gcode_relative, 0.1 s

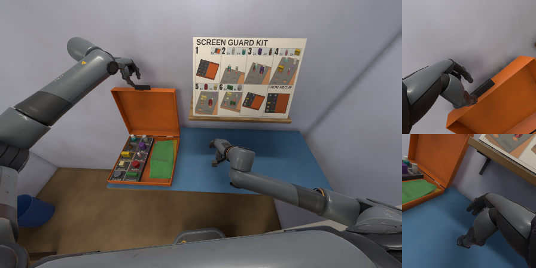R 469 -103 146, 13 20 -97, 99 8 14, 70, tips 17 3 124, 27 90 125, 6 90 125, -16 90 121. L 760 258 394, 23 -6 -97, -94 25 -24, 19, tips 17 -22 124, 26 -71 125, 6 -44 75, -13 -40 67. Base. Head -5 50. Camera 127 -7 718, 64 -6 -77, -9 -100 0

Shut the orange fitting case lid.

T2 G91 G1 X3.3 Y-0.4 Z-1.3 A0.0 B0.5 C0.0 S19.4
